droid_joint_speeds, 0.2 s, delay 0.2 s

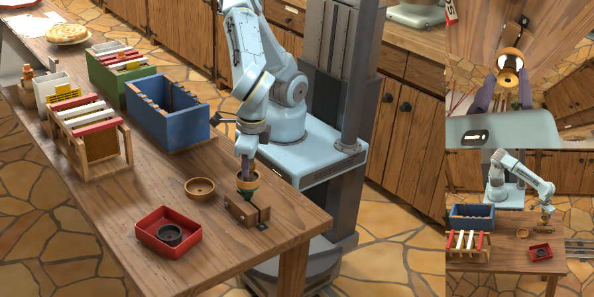R joints -10 33 48 90 -49 81 -92, 453 339 966, 0 -1 -100, -75 -66 1, 42. Torso joints 408. Base. Camera 1088 1165 1657, -47 -70 -53, -83 56 0

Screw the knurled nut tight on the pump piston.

[0.21, 0.24, 0.42, -0.08, -0.44, 0.23, -1.81, 0.41, 0.002, 0.000, 0.000, 0.00]
